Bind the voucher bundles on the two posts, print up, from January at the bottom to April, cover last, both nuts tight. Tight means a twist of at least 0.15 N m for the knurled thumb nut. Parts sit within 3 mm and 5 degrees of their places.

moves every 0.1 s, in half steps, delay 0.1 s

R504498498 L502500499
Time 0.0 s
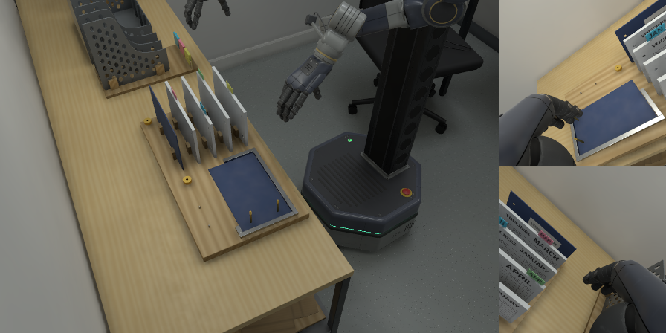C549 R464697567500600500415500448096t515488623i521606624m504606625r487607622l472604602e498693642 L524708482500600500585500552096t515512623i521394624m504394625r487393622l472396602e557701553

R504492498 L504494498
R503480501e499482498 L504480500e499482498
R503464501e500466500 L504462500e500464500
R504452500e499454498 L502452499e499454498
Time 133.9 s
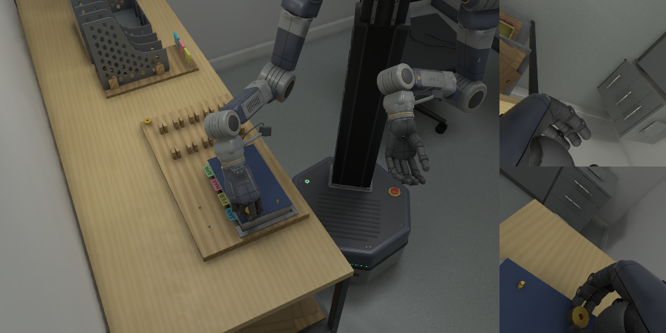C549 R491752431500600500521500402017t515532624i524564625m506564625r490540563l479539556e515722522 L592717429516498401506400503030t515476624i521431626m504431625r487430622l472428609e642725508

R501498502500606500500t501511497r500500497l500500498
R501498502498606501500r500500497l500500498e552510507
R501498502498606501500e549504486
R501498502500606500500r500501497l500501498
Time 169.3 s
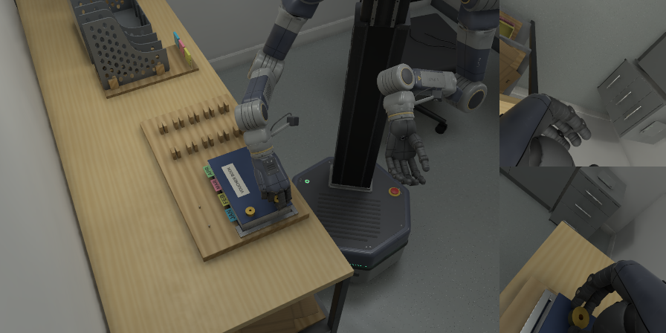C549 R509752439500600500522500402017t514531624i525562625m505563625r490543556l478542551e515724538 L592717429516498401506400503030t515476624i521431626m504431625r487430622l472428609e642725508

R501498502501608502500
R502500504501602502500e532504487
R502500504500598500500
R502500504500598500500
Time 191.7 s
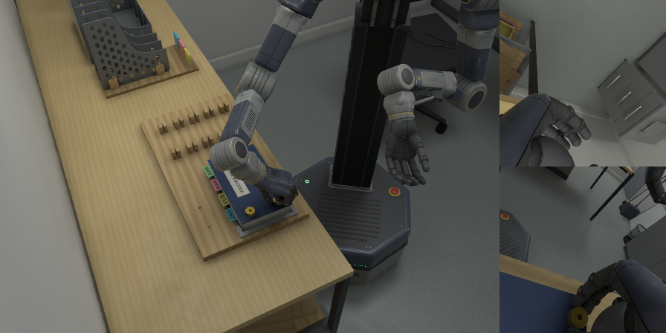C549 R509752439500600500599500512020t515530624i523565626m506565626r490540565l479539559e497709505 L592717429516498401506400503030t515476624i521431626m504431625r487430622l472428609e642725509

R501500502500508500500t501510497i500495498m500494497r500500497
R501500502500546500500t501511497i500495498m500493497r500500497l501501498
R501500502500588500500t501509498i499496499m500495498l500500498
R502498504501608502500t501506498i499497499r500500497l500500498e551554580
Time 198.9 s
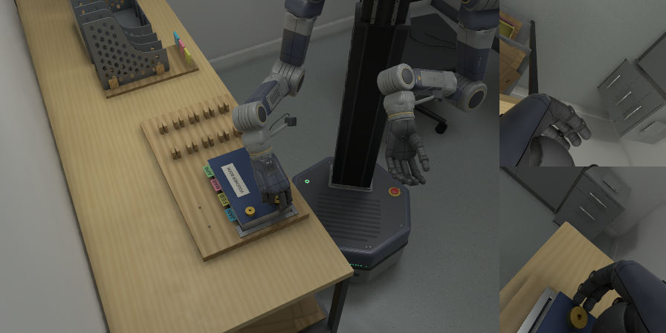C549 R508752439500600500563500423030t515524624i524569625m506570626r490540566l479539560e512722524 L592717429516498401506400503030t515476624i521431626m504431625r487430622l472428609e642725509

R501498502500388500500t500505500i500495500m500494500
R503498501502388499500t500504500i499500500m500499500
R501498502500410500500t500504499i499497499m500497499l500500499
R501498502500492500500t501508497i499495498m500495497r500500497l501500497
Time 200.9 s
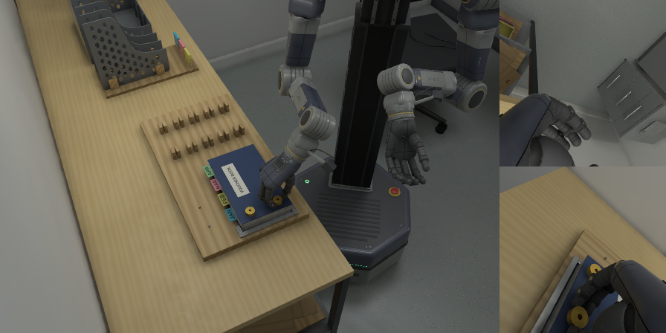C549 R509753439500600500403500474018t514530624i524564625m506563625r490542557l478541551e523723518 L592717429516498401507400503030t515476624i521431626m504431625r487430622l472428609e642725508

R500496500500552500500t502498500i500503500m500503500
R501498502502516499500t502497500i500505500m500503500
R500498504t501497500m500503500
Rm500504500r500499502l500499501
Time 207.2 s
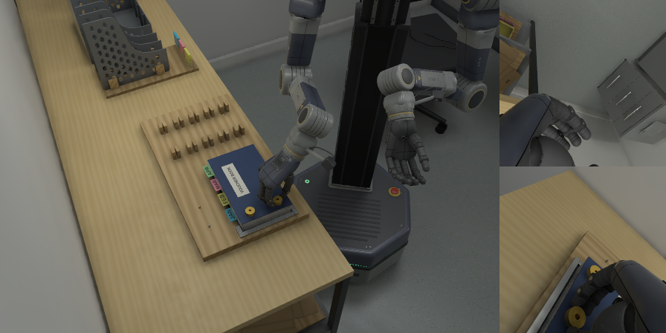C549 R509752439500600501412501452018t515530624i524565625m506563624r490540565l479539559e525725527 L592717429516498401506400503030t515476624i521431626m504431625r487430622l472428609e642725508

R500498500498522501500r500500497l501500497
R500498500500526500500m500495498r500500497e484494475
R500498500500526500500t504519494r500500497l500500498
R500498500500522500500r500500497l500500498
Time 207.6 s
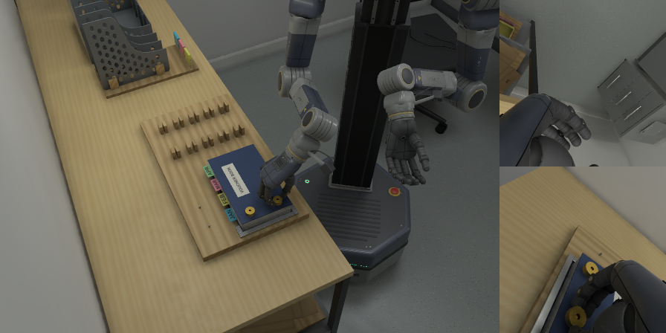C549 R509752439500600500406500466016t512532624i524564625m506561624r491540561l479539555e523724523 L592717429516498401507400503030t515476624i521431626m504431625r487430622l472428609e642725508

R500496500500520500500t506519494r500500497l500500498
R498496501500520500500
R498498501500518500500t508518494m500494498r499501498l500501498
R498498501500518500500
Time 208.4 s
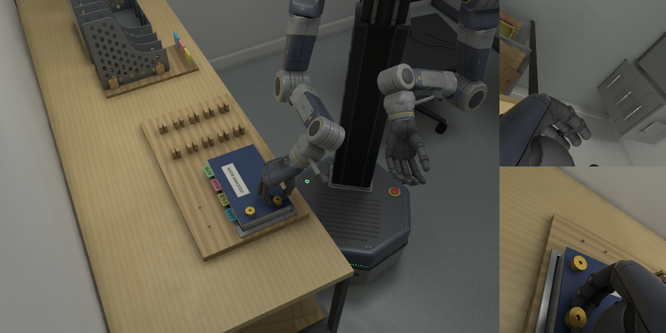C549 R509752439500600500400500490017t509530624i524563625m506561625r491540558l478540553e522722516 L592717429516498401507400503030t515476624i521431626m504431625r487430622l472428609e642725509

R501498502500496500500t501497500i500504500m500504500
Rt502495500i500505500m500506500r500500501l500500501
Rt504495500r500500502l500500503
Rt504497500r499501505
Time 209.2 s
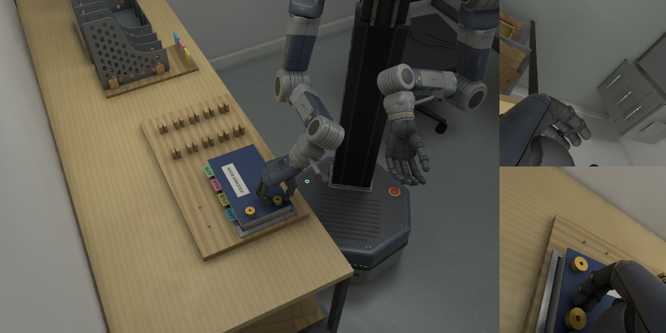C549 R509752439500600501402500480030t514524624i524569625m506569625r490541564l478539558e523724521 L592717429516498401506400503030t515476624i521431626m504431625r487430622l472428609e642725509

R502498504497402499500r500500502
R502498504498400501500
R499498503498402501500
R498498501498414501500t500504501i500495500m500495500
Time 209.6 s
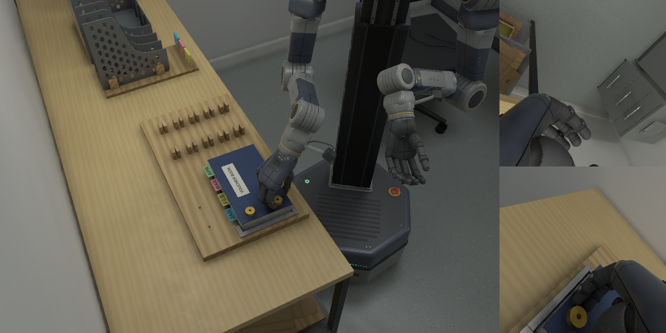C549 R509752440501600501440501420030t515524624i524569625m506570625r490541566l479539559e529726536 L592717429516498401507400503030t515476624i521431626m504431625r487430622l472428609e642725509

R498498501498450501500t500510501
Rt500506500i500495500m500495500
R501500502500500500500t500506500i500495500m500495500
R501500502500504500500t501505498i499498499m500498499
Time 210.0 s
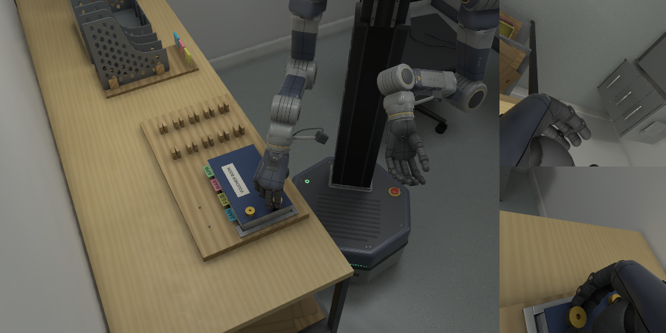C549 R509752439500600500467500406020t515530625i524565626m506564626r490541566l479539559e530726537 L592717429516498401506400503030t515476624i521431626m504431625r487430622l472428609e642725508

R501500502500504500500t501513496i499494498m500496498r500500498l500500499
R501500502500506500500t502520493i498491497m500493496r500500497l500500497
R501498502498516501500t502521493i498490497m500492497
R501498502498528501500r500500497l501501497
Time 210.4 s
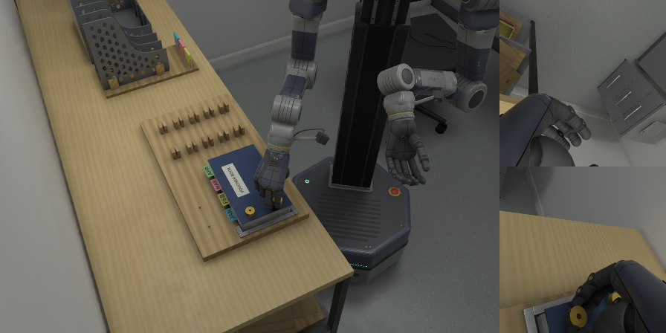C549 R509752439500600500463500407017t515532624i524564625m506563625r490541564l479539557e530726537 L592717429516498401506400503030t515476624i521431626m504431625r487430622l472428609e642725508

R500498500500532500500r500500497
R500498500500532500500t504519494l501501498
R500498500500532500500m500491496r500500497l500500498
R499498503500534500500
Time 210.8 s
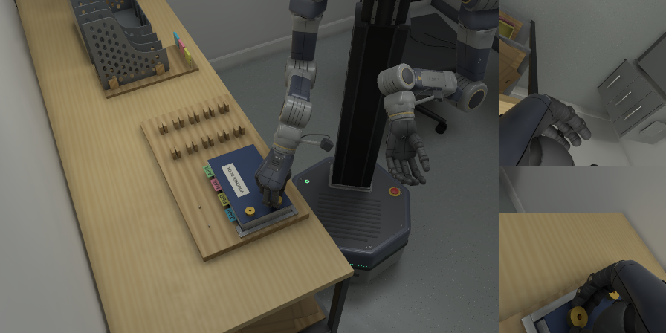C549 R509752439500600499442500418016t511532624i524563625m506564625r490541561l479540554e529726535 L592717429516498401507400503030t515476624i521431626m504431625r487430622l472428609e642725508

R499498503501534502500t508520493m499491496r500501497l500500498
R499498503501532502500
R503498501500532500500
R502498499500532500500t510519494i498490497m500495498r499501498l500501499
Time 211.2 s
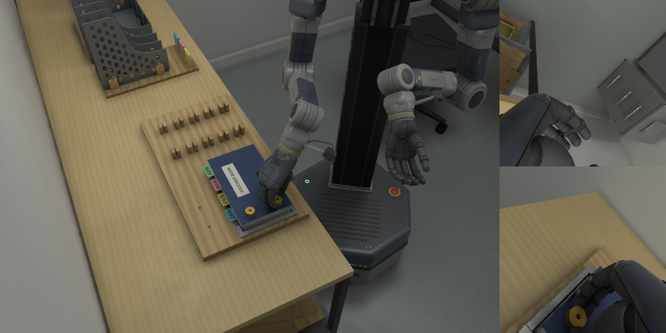C549 R509752440500600500424499435015t511533624i524564625m506561624r490541557l479540552e527725532 L592717429516498401506400503030t515476624i521431626m504431625r487430622l472428609e642725508

R502498499500532500500
R502498499499532498500
R502498499500526500500
R504496498500520500500t513519494i498489497r500501500
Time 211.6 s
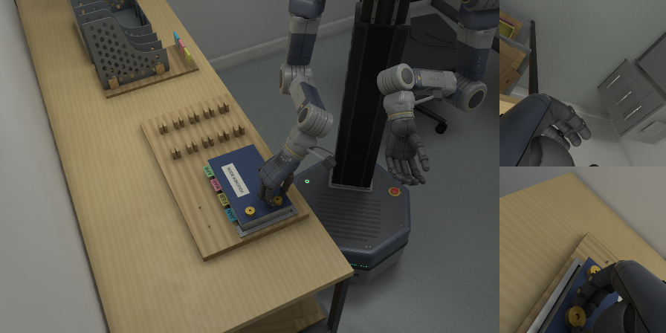C549 R509752440500600500411500455013t510533624i524564625m506560623r490542556l478541551e525725527 L592717429516498401506400503030t515476624i521431626m504431625r487430622l472428609e642725508

R503496496500518500500
R503498496499518498500
R503498496499518498500
R503496496500516500500t510513496i498492497m500499500
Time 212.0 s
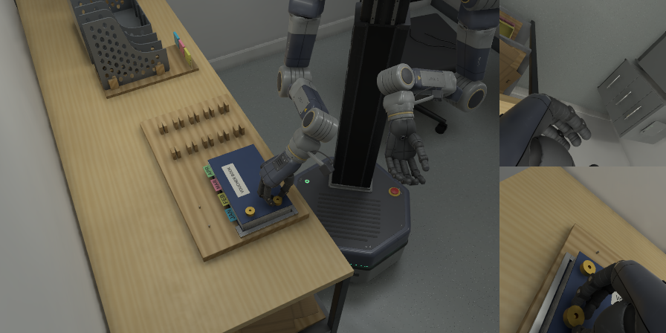C549 R509752440500600500405500468012t510534623i524564625m506558623r490543556l478541551e524724523 L592717429516498401506400503030t515476624i521431626m504431625r487430622l472428609e642725508

R502498495500512500500t503503499i499497499
Rt500499500i500501500m500501500
R505498496499498498500t501498500i500503500m500503500
R504498498499494498500t503497500i500504500m500504500
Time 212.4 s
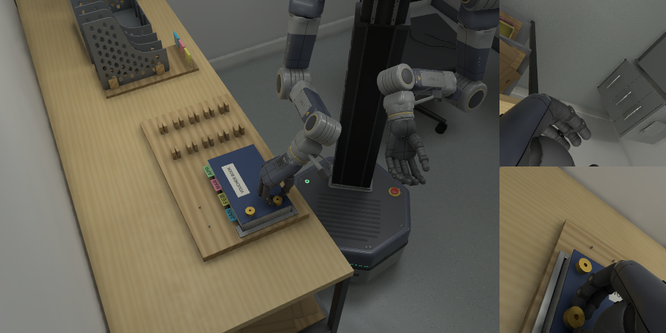C549 R509752440500600500403500475014t507533623i524564625m506559623r490543556l478541551e524724521 L592717429516498401506400503030t515476624i521431626m504431625r487430622l472428609e642725508

Rt503495500i500505500m500505500
R502498499500498500500t505492500m500508501r500498504l500499504
Rt506493501m500507502r500499504l500499503
Rt504496501r500499507l501497504
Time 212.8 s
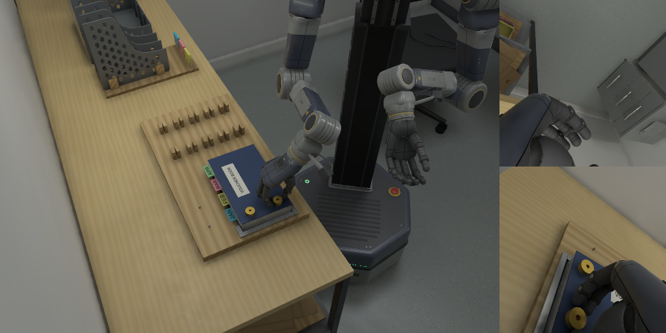C549 R509752439500600500404500473028t511525623i524570625m506567624r490541559l478541553e524724521 L592717429516498401506400503030t515476624i521431626m504431625r487430622l472428609e642725509

R502496504t502495501i500504500m500506501r500499505l501499504e492500497
R502478504r500499505l501499504
R499458503r500500502
R501440506r500500501
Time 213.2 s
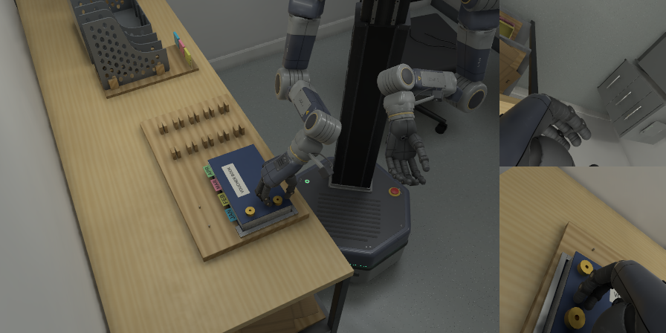C549 R509749439500600500404500473039t514520625i524573625m506574625r490540565l479539558e522723520 L592717429516498401506400503030t515476624i521431626m504431625r487430622l472428609e642725508

R501428517r500500501l500500501
R497420532
R496422544
R496438539
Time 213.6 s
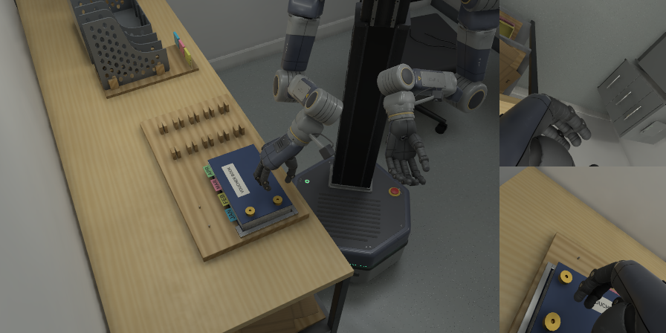C549 R508733444500600500404500472040t514519625i524574625m506574625r490540566l479539559e521723517 L592717429516498401506400503030t515476624i521431626m504431625r487430622l472428609e642725508

R497452532e526502494
R497460528e557504495
R499462527e568504495
R498462529e565500492
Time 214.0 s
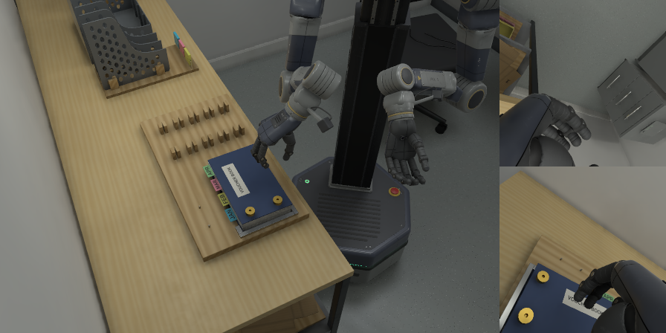C549 R508723451501600500404500472040t514519625i524574625m506574625r490540566l479539559e531723516 L592717429516498401506400503030t515476624i521431626m504431625r487430622l472428609e642725508

R497466528e557498489
R500480518e534498493
hold
hold
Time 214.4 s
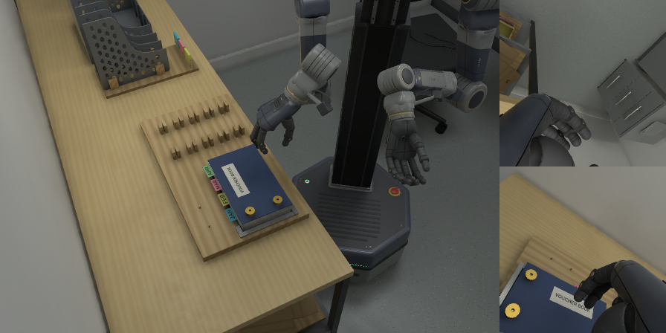C549 R507717455500600500404500472040t514519625i524574625m506574625r490540566l479539559e538723515 L592717429516498401507400503030t515476624i521431626m504431625r487430622l472428609e642725508

hold
hold
hold
hold
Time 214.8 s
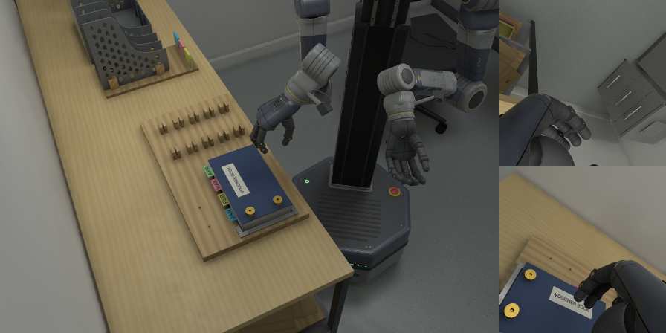C549 R507717455500600500404500472040t514519625i524574625m506574625r490540566l479539559e538723515 L592717429516498401506400503030t515476624i521431626m504431625r487430622l472428609e642725508

hold
hold
hold
hold
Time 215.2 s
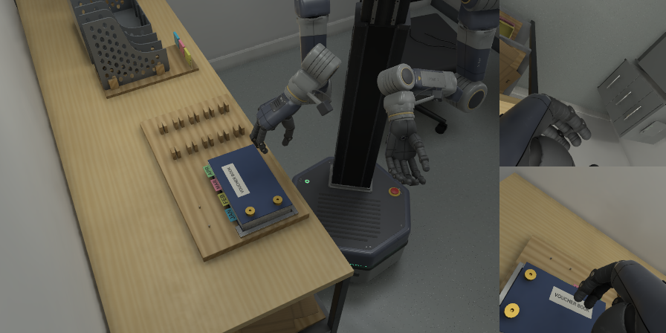C549 R507717455500600500404500472040t514519625i524574625m506574625r490540566l479539559e538723515 L592717429516498401507400503030t515476624i521431626m504431625r487430622l472428609e642725508

done
